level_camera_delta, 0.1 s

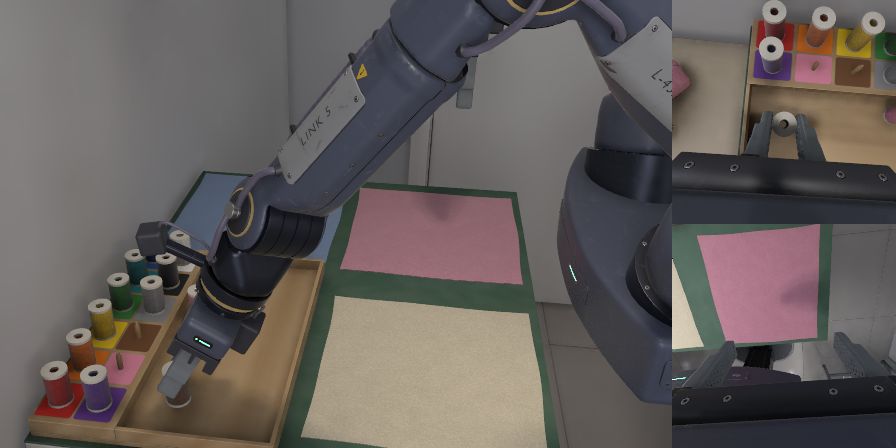R 184 349 997, 0 100 0, 13 0 99, 110. L -161 513 575, -49 87 7, 14 0 99, 25. Base. Camera 570, 0 50 86, 100 -1 0

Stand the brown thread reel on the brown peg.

R501500499500500500500 L500467501500500500497 B500500500
